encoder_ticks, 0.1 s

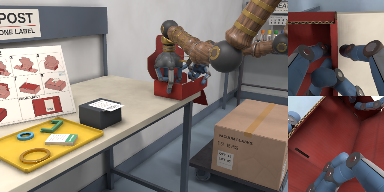R joints 50 23 -50 73 75 -90 -2, 654 -170 904, 3 85 -53, 100 -3 0, 154, tips 0 -92 180, -25 0 111, 0 81 180, 17 0 147. L joints 15 25 -46 88 18 -104 -13, 649 50 900, 0 0 -100, -69 72 0, 21, tips 0 22 179, 20 0 182, 1 -19 181, 26 1 113. Torso joints 533. Base. Camera -36 1197 1264, 56 -78 -29, -81 -59 0
2619,2310,1478,2879,2903,1025,2021,154,0,-92,180,-25,0,111,0,81,180,17,0,147,2214,2331,1526,3047,2255,860,1904,21,0,22,179,20,0,182,1,-19,181,26,1,113,533,0,0,2048

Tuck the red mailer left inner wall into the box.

2620,2312,1478,2877,2904,1022,2019,138,0,-89,181,-26,0,113,-1,74,180,21,0,142,2215,2331,1526,3047,2253,859,1903,6,0,22,178,13,3,179,-2,-13,178,25,0,113,533,0,0,2048
